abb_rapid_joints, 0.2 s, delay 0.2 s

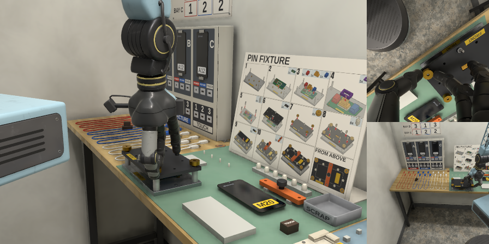R joints 15 28 8 143 3 3 -34, 479 -36 71, 12 5 -99, 91 39 13, 22, tips 0 -23 175, 30 95 176, 0 22 179, -30 96 176. Torso joints 515. Base. Camera -136 -481 350, 83 51 -23, 52 -85 0
MoveAbsJ [15.1,28.3,8.3,142.8,2.5,2.6,-33.7], vmax, fine, tool0;
g_MoveTo 21.7;
Set_thumb [0.0,-22.9,175.3];
Set_index [30.3,95.3,175.9];
Set_middle [0.0,22.0,178.5];
Set_ring [-30.3,96.0,175.8];
Set_torso [515.0];
Set_base [0.0,0.0,0.0];

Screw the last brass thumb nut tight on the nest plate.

MoveAbsJ [15.4,25.8,8.7,142.9,2.7,4.9,-33.4], vmax, fine, tool0;
g_MoveTo 32.2;
Set_thumb [0.0,-28.9,175.6];
Set_index [30.3,113.1,166.1];
Set_middle [0.0,26.1,177.5];
Set_ring [-30.3,113.6,165.5];
